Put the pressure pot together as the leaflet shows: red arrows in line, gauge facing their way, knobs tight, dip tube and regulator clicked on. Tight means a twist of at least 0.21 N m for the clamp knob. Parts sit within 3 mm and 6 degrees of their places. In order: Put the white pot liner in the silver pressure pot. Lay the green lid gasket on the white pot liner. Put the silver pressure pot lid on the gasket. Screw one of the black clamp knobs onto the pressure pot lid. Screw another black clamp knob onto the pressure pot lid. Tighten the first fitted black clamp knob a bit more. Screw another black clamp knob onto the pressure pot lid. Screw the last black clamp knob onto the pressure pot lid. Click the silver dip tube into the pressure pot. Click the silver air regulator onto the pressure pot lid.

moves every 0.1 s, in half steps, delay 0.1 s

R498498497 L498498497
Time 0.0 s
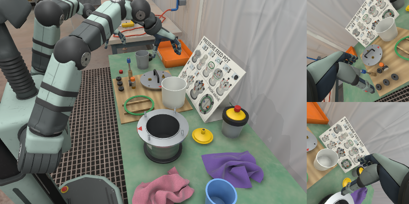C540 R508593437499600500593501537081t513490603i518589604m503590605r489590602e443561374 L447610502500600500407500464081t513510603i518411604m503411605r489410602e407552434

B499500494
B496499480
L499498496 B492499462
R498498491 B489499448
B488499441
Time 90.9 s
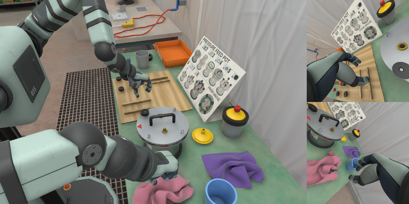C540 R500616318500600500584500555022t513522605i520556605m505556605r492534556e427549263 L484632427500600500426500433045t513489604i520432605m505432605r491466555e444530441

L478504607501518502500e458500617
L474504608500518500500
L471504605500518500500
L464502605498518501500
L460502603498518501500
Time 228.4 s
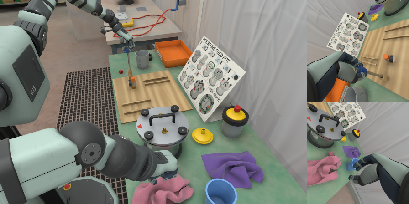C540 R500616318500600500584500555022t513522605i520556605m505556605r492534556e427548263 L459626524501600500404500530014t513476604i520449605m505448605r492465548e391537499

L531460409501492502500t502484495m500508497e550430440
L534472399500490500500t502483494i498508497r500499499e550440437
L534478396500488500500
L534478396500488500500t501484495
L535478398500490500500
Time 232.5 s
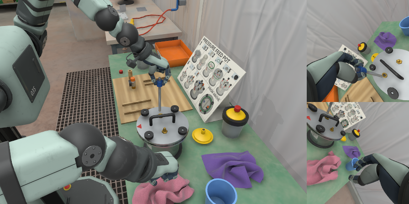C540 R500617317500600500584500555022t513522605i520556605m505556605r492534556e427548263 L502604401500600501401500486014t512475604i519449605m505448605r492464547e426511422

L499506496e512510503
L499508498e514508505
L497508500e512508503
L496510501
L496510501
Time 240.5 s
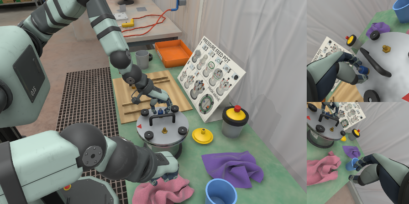C540 R500617317500600500584500555022t513522605i520556605m505556605r492534556e427549263 L502638400500600499401499486031t513482604i520439605m505438605r492467555e447534427

hold
Lr500500501
L498498501t500499500i500501500m500501500
Lt500495500i500505500m500504500
Li500505500m500504500
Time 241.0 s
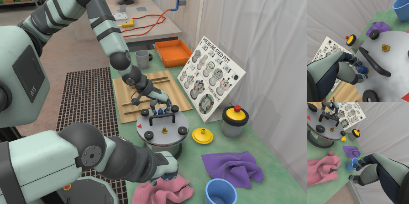C540 R500616317500600500584500555022t513522605i520556605m505556605r492534556e427549263 L502639400500600500401500486028t513480605i520440605m505440605r492466556e447535426

Lt500495500i500505500m500504500
Lt500501500i500505500m500505500
Lt500501500i500505500
Li500502500m500505500
Li500500499m500505501
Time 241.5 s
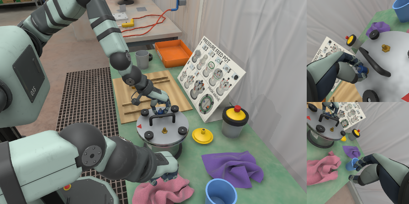C540 R500617317500600500584500555022t513522605i520556605m505556605r492534556e427549263 L502639400500600500401500486019t512478605i520447606m505447605r492466556e447535426

Lm500505500
Lt500497500i499502500m500500499
Lt501491498i499505499m500502498r500500499
Lt501487496i499507498m500505497r500500497
Li499507498
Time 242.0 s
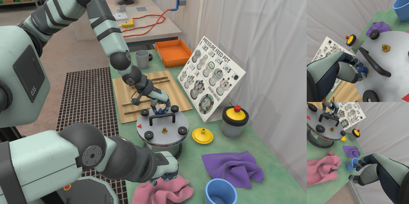C540 R500617317500600500584500555022t513522605i520556605m505556605r492534556e427549263 L502639400500600500401500486016t513476605i520447605m505449605r492466555e447535426

Lt501488497i499508498m499506498
Lt501489497r500500498
Lr500500498
Lm500505498r500500498
hold
Lr500500498
hold
L497498500
Lr500499498
hold
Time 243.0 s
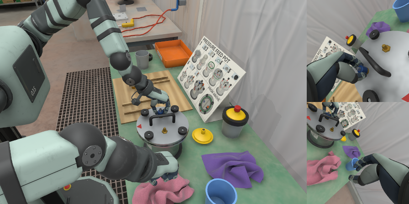C540 R500617317500600500584500555022t513522605i520556605m505556605r492534556e427549263 L502639400500600500401500486014t512476604i520448605m505450605r492466549e447535426

hold
hold
L497496500t501487496i498508497r500499499
L497494500t501486496i498509497m500505498
L497492500t501484495i498510496m500506497
L497490500t502483495m500507497
L496498501
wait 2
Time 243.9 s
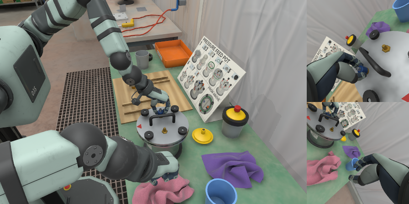C540 R501617317500600500584500555022t513522605i520556605m505556605r492534556e427549263 L502639400500600500401500486014t512476604i520448605m505450605r492464547e447534426

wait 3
L497498500t501487496i499509497m500506497
Lt500495499i499503499m500502499
Lt500501500i500499500m500499500
hold
Lt500501500i500499500m500499500
Lm500499500
Lt500502500i500497500m500498500
Lt501506500i500494500m500492500r500501502
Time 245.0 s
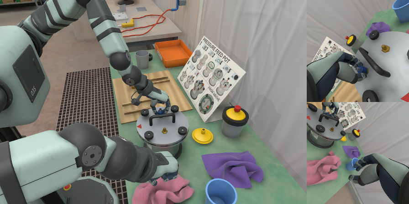C540 R500617317500600500584500555022t513522605i520556605m505556605r492534556e427549263 L502638400500600500401500486018t512477605i520446605m505447606r492464547e447534426

Lt501509500i500491500m500487499r500501504
Lt501509500i500491500m500488499r500501504
Lt500505500m500494500r500501505
Lr500501504
Lr500501504
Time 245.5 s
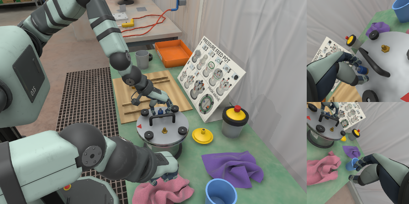C540 R500617317500600500584500555022t513522605i520556605m505556605r492534556e427549263 L502638400500600500401500486039t513487605i520435605m505434605r492466552e447534426

Lr500500502
hold
hold
L498494501
L498474501
L496450505
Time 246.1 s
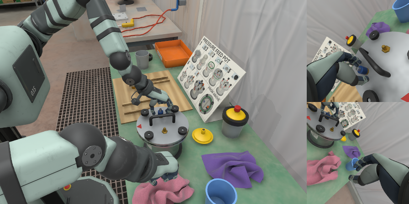C540 R500617317500600500584500555022t513522605i520556605m505556605r492534556e427549263 L502638400500600500401500486040t512487605i520434605m505434605r492466555e447534426

L486444528500508500500
L475458557498518501500
L466484581498528501500
L463508593500534500500
L461518597500536500500
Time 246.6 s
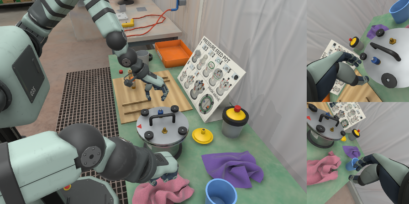C540 R500616317500600500584500555022t513522605i520556605m505556605r492534556e427548263 L498628410500600500400500498040t512487605i520434605m505434605r492466555e441524439

L458520597498536501500
L459520594498536501500
L458520597501538502500
L459520599501538502500
L461520597500538500500e448532590
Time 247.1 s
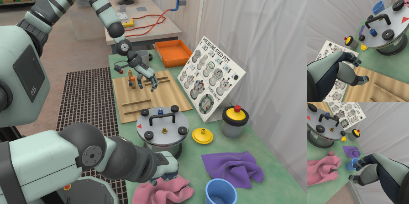C540 R500616317500600500584500555022t513522605i520556605m505556605r492534556e427549263 L487634439499600500406499534040t512487605i520434605m505434605r492466555e431527469

L460520596500538500500
L460520596500538500500
L461520597500538500500
L461520597500536500500
L460520596500536500500
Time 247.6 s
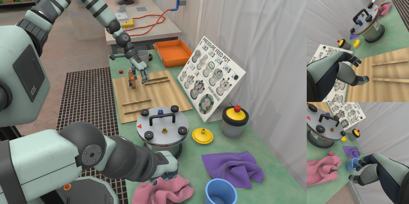C540 R500616317500600500584500555022t513522605i520556605m505556605r492534556e427549263 L478639465500600500423500564040t512487605i520434605m505434605r492466555e418535487

L460520596498536501500
L461518595498536501500
L461520595500536500500
L463526591500534500500
L466534581500530500500
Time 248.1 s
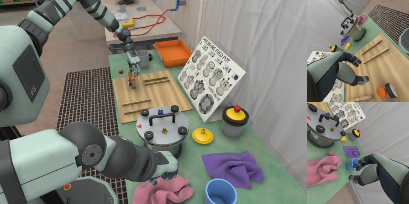C540 R500616317500600500584500555022t513522605i520556605m505556605r492534556e427549263 L468645491500600500449500586040t512487605i520434605m505434605r492466555e414544495

L476542551500518500500
L489546521
L497530502
L499508498503500500500
hold
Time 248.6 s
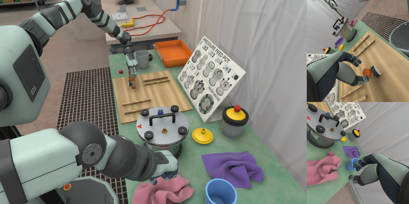C540 R500616318500600500584500555022t513522605i520556605m505556605r492534556e427549263 L465654501500600499459500591040t512487605i520434605m505434605r492466555e416556498

L498498497
hold
hold
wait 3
L499498496
hold
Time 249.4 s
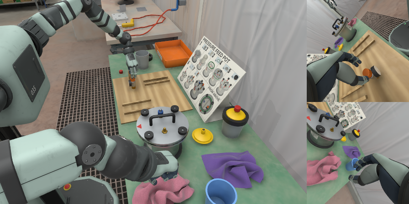C540 R500616318500600500584500555022t513522605i520556605m505556605r492534556e427549263 L465654500499600500459500591040t512487605i520434605m505434605r492466555e416556498

hold
hold
L500516503499498498500t500497500i500503500m500503500
L502532506t500494499m500503499
L499540506500498500500t500498500i500501500m500501500
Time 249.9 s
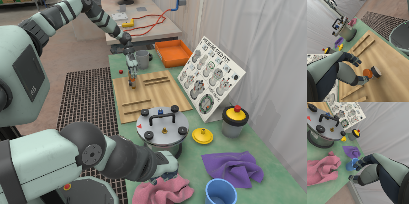C540 R500616317500600500584500555022t513522605i520556605m505556605r492534556e427549263 L465655500500600500459500591039t513487605i520435605m505435605r492466555e416557498

L498534501t500497500i500502500m500502500
L497520500t500501500i500501500m500501500
hold
Lt500501500
hold
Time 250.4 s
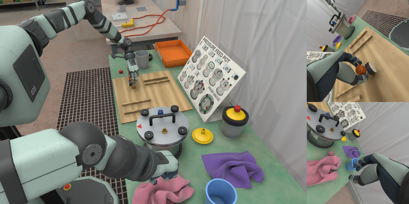C540 R500616318500600500584500555022t513522605i520556605m505556605r492534556e427549263 L465663501500600500458500591033t513484604i520438605m505438605r492466555e418564498

Lt500499500i500502500m500501500
Lt500495500i500505500m500504500
Li500505500
Li500505500m500504500
Lt500496500i500505500m500504500
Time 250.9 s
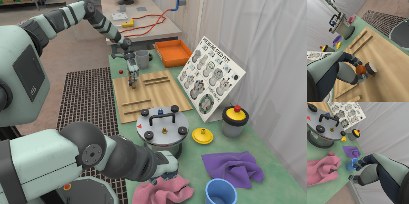C540 R500616318500600500584500555022t513522605i520556605m505556605r492534556e427549263 L465663501500600500458500591026t513480604i520442605m505441605r492466555e418564498

Lt500496500i500505500m500504500
Lt500501500i500506500m500504500
Lt500501500i500501500m500504500
Lm500505500
Lm500505500
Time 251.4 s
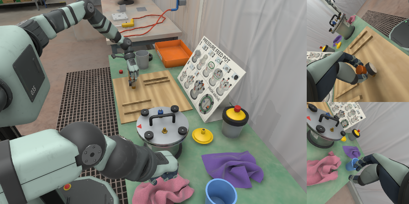C540 R500616318500600500584500555022t513522605i520556605m505556605r492534556e427549263 L465663501500600500458500591022t512481605i521446606m505446605r492466555e418564498

Lt501492499i499506499m500502499
Lt501485497i499509498m500504498r500500498
L497500500t500489498i499506499m500502498
Lt501488497i499506498m500504498r500500497
Lt501487496i498507497m500506497
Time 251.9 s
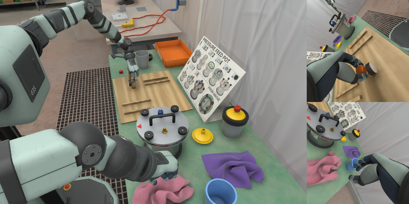C540 R500616318500600500584500555022t513522605i520556605m505556605r492534556e427549263 L466663501500600500458500591020t512480605i520448606m505447605r492466554e418564498

Lt501487496i498508497r500500498
Lr500500498
L499494498t502486497r500500498
L499472496r500500498
L503446488i499509498r500500498
L514434459500502500500t502485496m500506498r500499498
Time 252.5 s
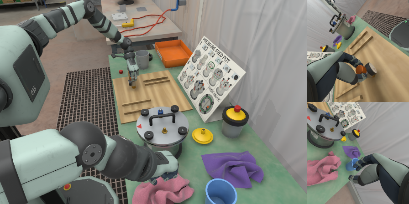C540 R500616318500600500584500555022t513522605i520556605m505556605r492534556e427549263 L465661501500600500458500591019t512479604i520448605m505447605r492466550e417562498

L525434431t502484496i499510497e507434480
L533438415500502500500t502482495m500507497r500499499
L535442408500504500500i498511496m499508497r500499499
L534444409t502481494
L534446409
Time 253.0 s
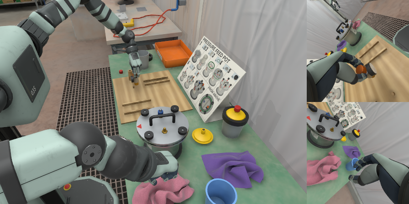C540 R500616317500600500584500555022t513522605i520556605m505556605r492534556e427549263 L472645483500600500460500591019t512479604i521448606m505447605r492465548e419545492

L532450410497502500500
L531450406497504500500
L531454406500504500500
L532456403
L532458403500502500500
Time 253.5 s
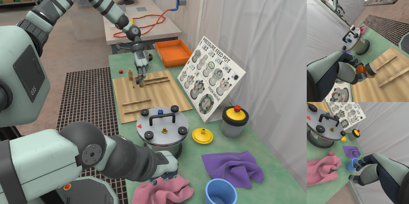C540 R500616318500600500584500555022t513522605i520556605m505556605r492534556e427549263 L481632459500600500462500592018t512479604i520448606m504448605r492464547e424534482

L530458404499504498500
L532460403
L529462403e526488458
L528464401500502500500e528492454
L529466403500504500500
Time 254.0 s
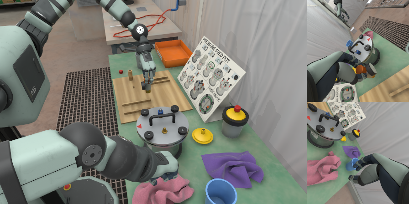C540 R500616317500600500584500555022t513522605i520556605m505556605r492534556e427549263 L490621432500600499464500593018t512479604i520448606m504448605r492464547e431528470

L531466401
L529464400499502498500
L529466403499502498500
L527466404
L528468401499502498500
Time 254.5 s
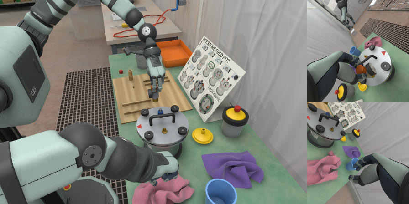C540 R500617317500600500584500555022t513522605i520556605m505556605r492534556e427549263 L498613405499600500466500594018t512479604i520448606m504448605r492464547e437526455

L529476403499504498500
L525510413
L520540430
L510554460
L503548488
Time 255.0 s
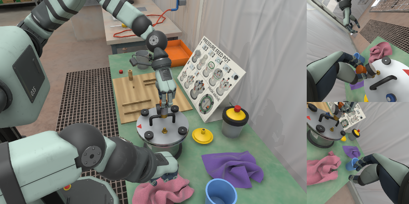C540 R500617317500600500584500555022t513522605i520556605m505556605r492534556e427549263 L505613380499600499468500595018t512479604i520448606m504448605r492464547e445531439

L498528501
L495508504
hold
hold
hold
